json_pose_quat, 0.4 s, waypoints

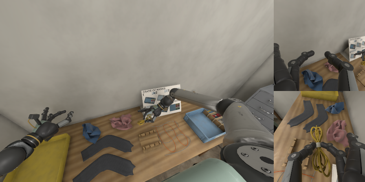R 504 -232 176, -2 76 -65, 98 15 14, 9, tips 0 -17 144, 23 80 144, 0 9 146, -23 83 143. L 555 236 399, 85 -48 -21, -49 -87 0, 28, tips 0 24 145, 23 -103 129, 0 -22 147, -23 -102 129. Base. Camera 134 -28 817, 72 -25 -64, -33 -94 0
{"right": {"position": [0.504, -0.232, 0.176], "rotation": [0.273, -0.566, -0.709, -0.320], "gripper": 0.009, "thumb": [0.000, -0.017, 0.144], "index": [0.023, 0.080, 0.144], "middle": [0.000, 0.009, 0.146], "ring": [-0.023, 0.083, 0.143]}, "left": {"position": [0.555, 0.236, 0.399], "rotation": [0.160, 0.751, -0.195, 0.610], "gripper": 0.028, "thumb": [0.000, 0.024, 0.145], "index": [0.023, -0.103, 0.129], "middle": [0.000, -0.022, 0.147], "ring": [-0.023, -0.102, 0.129]}, "base": [0.000, 0.000, 0.000]}

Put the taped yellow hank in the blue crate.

{"right": {"position": [0.503, -0.344, 0.175], "rotation": [0.132, -0.561, -0.772, -0.266], "gripper": 0.000, "thumb": [0.000, -0.012, 0.142], "index": [0.023, 0.079, 0.145], "middle": [0.000, 0.002, 0.143], "ring": [-0.023, 0.081, 0.144]}, "left": {"position": [0.555, 0.237, 0.398]}}
